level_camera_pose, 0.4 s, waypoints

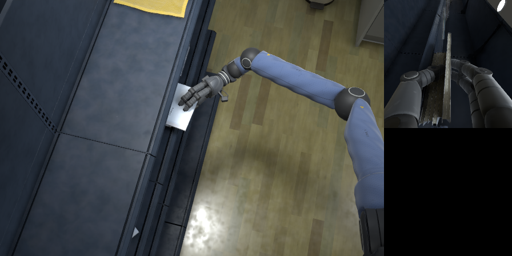R -42 1638 757, -78 -1 -63, 1 -100 -1, 5, tips 0 -16 176, 15 11 178, -15 11 178. Camera 1687, -1 93 38, 100 1 0
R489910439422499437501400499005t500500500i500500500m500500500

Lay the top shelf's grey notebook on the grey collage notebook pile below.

R489910439422500437501400499021t500492500i500511499m500513499
